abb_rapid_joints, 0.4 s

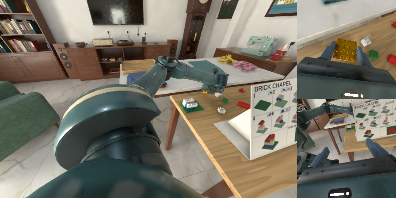R joints 21 37 12 113 -63 89 -45, 396 -204 978, 10 98 -19, 99 -10 3, 110. L joints 95 48 -112 69 -131 60 84, 664 479 836, 54 53 -65, 69 -72 -2, 63. Torso joints 261. Base. Head 69 37. Camera 61 81 1202, 29 74 -61, 93 -36 0
T_ROB_R: MoveAbsJ [20.6,37.0,12.1,112.8,-63.4,89.3,-44.7], vmax, fine, tool0;
T_ROB_R: g_MoveTo 110.0;
T_ROB_L: MoveAbsJ [95.3,47.7,-112.0,69.1,-131.3,60.3,83.8], vmax, fine, tool0;
T_ROB_L: g_MoveTo 62.6;
Set_torso [260.7];
Set_base [0.0,0.0,0.0];
Set_head [68.8,37.3];

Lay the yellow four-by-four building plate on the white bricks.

T_ROB_R: MoveAbsJ [21.0,37.1,12.0,112.9,-63.3,89.2,-44.3], vmax, fine, tool0;
T_ROB_L: MoveAbsJ [105.2,62.5,-113.6,91.3,-129.2,57.8,71.7], vmax, fine, tool0;
T_ROB_L: g_MoveTo 50.8;
Set_torso [258.1];
Set_base [-0.1,0.0,0.0];
